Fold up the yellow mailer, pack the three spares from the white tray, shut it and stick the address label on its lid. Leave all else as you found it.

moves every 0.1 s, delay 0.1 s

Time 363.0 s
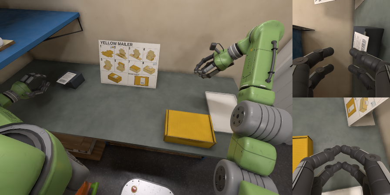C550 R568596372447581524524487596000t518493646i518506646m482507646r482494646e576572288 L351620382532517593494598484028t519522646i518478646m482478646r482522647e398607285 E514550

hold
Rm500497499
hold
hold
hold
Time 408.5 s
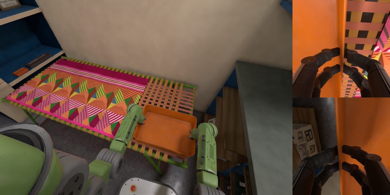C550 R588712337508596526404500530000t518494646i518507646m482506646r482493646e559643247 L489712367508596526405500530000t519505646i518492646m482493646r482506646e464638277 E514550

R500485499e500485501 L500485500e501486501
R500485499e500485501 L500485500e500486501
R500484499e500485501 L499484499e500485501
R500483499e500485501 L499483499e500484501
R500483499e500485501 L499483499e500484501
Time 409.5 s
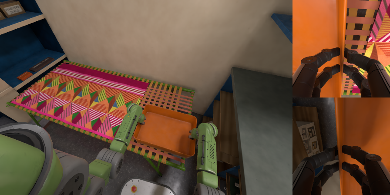C550 R588712337508596526404500530000t518494646i518507646m482506646r482493646e559643247 L489712367508596526405500530000t519505646i518492646m482493646r482506646e464638277 E514550

R500484499e500485501 L500484499e501485501
R500484499e500485501 L500484499e501485501
R500484499e500485501 L499484499e500485501
R500488499e500485501 L499488500e501485502
R500494499e500489502 Le501489502
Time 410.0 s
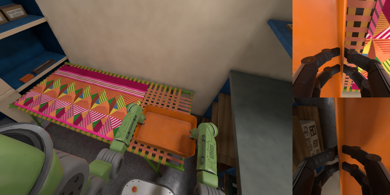C550 R588712337508596526404500530000t518494646i518507646m482506646r482493646e559643247 L489712367509596526405500530000t519505646i518492646m482493646r482506646e464638277 E514550

hold
hold
hold
hold
R496477494500502500500 L497477498500501500500
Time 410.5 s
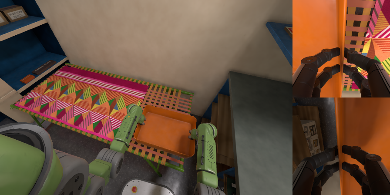C550 R588714337508596526404500530000t518494646i518507646m482506646r482493646e559643247 L489714367509596526405500530000t519505646i518492646m482493646r482506646e464639277 E514550

R492457490500503500500 L495456498500502500500
R490447489501503499500 L494446498501503500500
R490448489500502500500 L493449497500503501500
R490448490500502500500 L494449498
R491449490499503500500 L494448499499503500500
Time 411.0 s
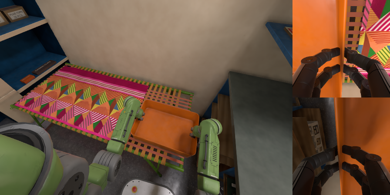C550 R584689332510596527406500534000t518494646i518507646m482506646r482493646e557641242 L486689367509596526406500534000t519505646i518493646m482493646r482506646e463636275 E514550

R490449490499503500500e499494501 L494448499
R490448489500503500500e500494505 L494448498500503500500
R490448489500503500500e500491506 L494448498500503500500e501489510
R490448489e501494505 L494448498499503500500e501487513
R490448489499502500500 L494448498499503501500
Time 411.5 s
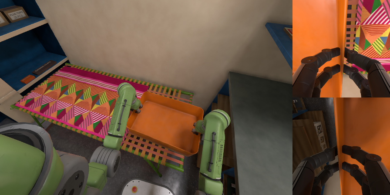C550 R579663326511596526408500539000t518494646i518507646m482506646r482493646e556639242 L483664366511596526408500539000t519505646i518493646m482493646r482506646e462630279 E514550

R491448490499503501500 L494448498500503501500
R491449490499503501500 L494448498500503500500
R491452489500503500500 L494451498499503500500
R494469492 L495468498
R498487497
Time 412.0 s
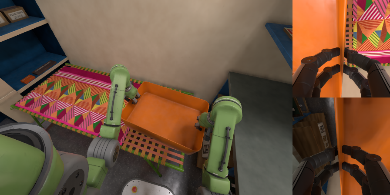C550 R574640321512596526410500543000t518494646i518507646m482506646r482494646e556626244 L481640365512596525410500543000t519505646i518493646m482493646r482506646e462619284 E514550

hold
L500499500
hold
B500500496
B500500489
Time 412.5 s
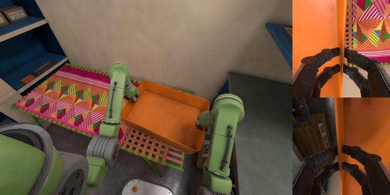C550 R574640321512596525410500543000t518494646i518507646m482506646r482494646e556625244 L481640365512596524410500543000t519505646i518493646m482493646r482506646e462618284 E514550

R500499498 B500500480
B500499471
B500499463
B500499455
B500499448
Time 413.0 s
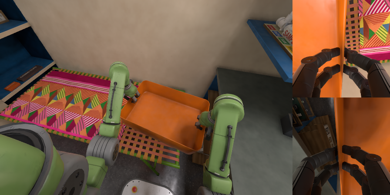C550 R574640321512596525410500543000t518494646i518507646m482506646r482494646e556625244 L481640365512596524410500543000t519505646i518493646m482493646r482506646e462618284 E514550

B499499442
B499499437
B500499431
B500499426
B499499422
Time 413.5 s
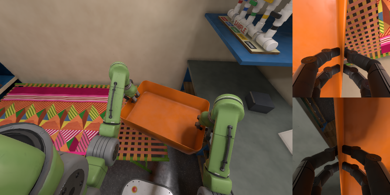C550 R574640321512596525410500543000t518494646i518507646m482506646r482494646e556625244 L481640365512596524410500543000t519505646i518493646m482493646r482506646e462618284 E514550

B499498420
B500498418
B500499417
B499499416
B499498416
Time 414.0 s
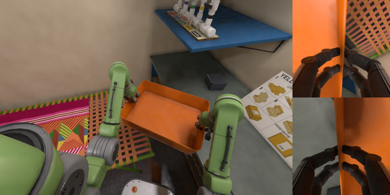C550 R574640321512596525410500543000t518494646i518507646m482506646r482494646e556625244 L481640365512596524410500543000t519505646i518493646m482493646r482506646e462618284 E514550

B500498418
B500499421
B499499424
B499499427
R499498498t501520488i499471482m499471482r499529482 B500499432
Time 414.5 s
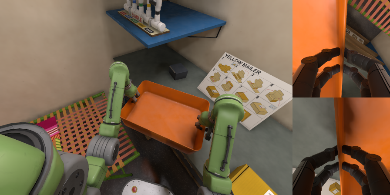C550 R574640321512596525410500543000t518494646i518507646m482506646r482494646e556625244 L481640365512596524410500543000t519505646i518493646m482493646r482506646e462618284 E514550

B500499438
B500499445
B500499451
B500499458
B500500466
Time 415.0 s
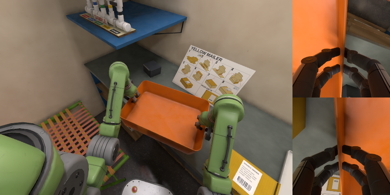C550 R574640321512596525410500543000t519494646i518507646m482506646r482494646e555625245 L481640365512596524410500543000t519505646i518493646m482493646r482506646e461618284 E514550

B500500474
B500500483
B500499491
hold
hold
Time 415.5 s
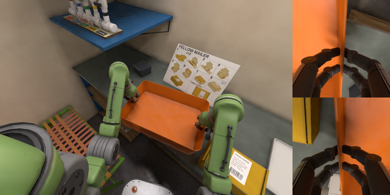C550 R574640321512596525410500543000t519494646i518507646m482506646r482494646e556625244 L481640365512596524410500543000t519505646i518493646m482493646r482506646e462618284 E514550

hold
R508502503500507500500 L514501515500504500500
R517507507500513500500e504499508 L529504531500509500500
R523510510500516500500e504500509 L537505539500511500500e509495523
R522511510501516500500e504501509 L537505539501511500500
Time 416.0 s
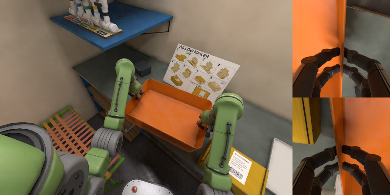C550 R581643324516596522419500558000t519493646i518506646m482508646r482495645e557625247 L493643378515596522416501553000t519505646i518492646m482494646r482506646e466616294 E514550

R515514506501512499500i499472483m499469481r499527483 L535503538501511500500
R509515501501507499500e500504498 L533504536501511500500t499480489i500531481r500469480
R503511499 L524510526502508500500
R501508498 L514516515502505500500
R499506497t500521488i499472483m499470481r499528482 L506516506
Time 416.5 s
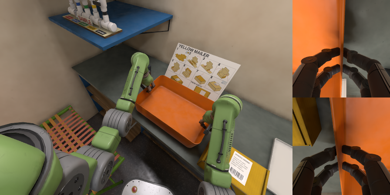C550 R584649326518596521424500565000t519494646i518507646m482506646r482494646e557626247 L505648392517597520424500565000t518505646i518492646m482493646r482506646e473610309 E514550

R499505498 L502512501
Ri499471483m499471481r499529481
hold
L499498499
hold
hold
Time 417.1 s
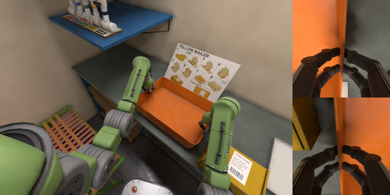C550 R584651326518596521424500565000t519494646i518507646m482506646r482494646e557627246 L506651393517596520424500565000t518505646i518493646m482493646r482506646e473612308 E514550

hold
R500499498 L500499498
R500500497
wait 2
R499498499
hold
R499500499 L499500499
R500503499 L500503499
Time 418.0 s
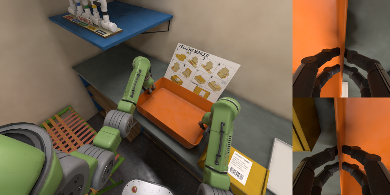C550 R584652325518596521424500565000t519494646i518507646m482506646r482494646e557628246 L506652393517596520424500565000t518505646i518493646m482493646r482506646e474612308 E514550

R500504499 L500504499
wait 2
Rt500516492i499477488m499477487r499523487 L500502499t500484492i500524487m500522488r500476486
R499500498t500505498i500492497m500492497r500508497 Lt500495497i500509496m500508496r500491496
Rt500499500i500501500m500501500r500499500 Lt500501500i500499500m500499500r500501500
R499499498t500499500i500501500m500501500 L499501498t500501500i500499500m500499500r500501500
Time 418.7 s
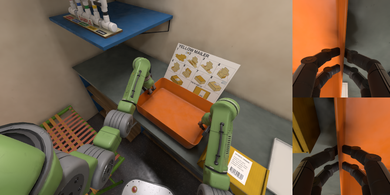C550 R584652326518596522424500565000t519493646i518508647m482507647r482492647e557628246 L506652393517596521424500565000t518507646i518491647m482492646r482507647e474612309 E514550

R498492497t500499499i500501499m500501499r500499499 L498494497t500502500i500499500m500499500r500501500
R497483495t500498499i500501499m500501499r500498499 L497485495t500502500i500498500m500498500r500502500e499498500
R495470494t500494500i500505500m500505500r500494500 L496472494t500506500i500495500m500495500r500506500e499495504
R495462493501499499500t500487500i500511500m500511500r500488500 L495465492500500499500t500511500i500490500m500489500r500512499
R495460494505493498500t500487501i500512501m500513501r500487501 L490463487502497499500t500513500i500488500m500488500r500514499
